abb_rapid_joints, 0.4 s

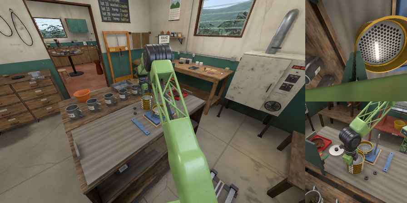R joints -6 46 75 0 59 -115, 999 105 125, 0 0 -100, -86 -52 0, 4. Torso joints 619. Base. Head -10 33. Camera 28 179 681, 83 -15 -54, -18 -98 0
MoveAbsJ [-6.4,45.9,75.4,-0.1,58.7,-114.5], vmax, fine, tool0;
g_MoveTo 4.2;
Set_torso [619.0];
Set_base [0.0,0.0,0.0];
Set_head [-10.1,33.0];

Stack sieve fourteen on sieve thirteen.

MoveAbsJ [-6.4,44.8,75.2,-0.1,60.0,-114.6], vmax, fine, tool0;
g_MoveTo 0.0;
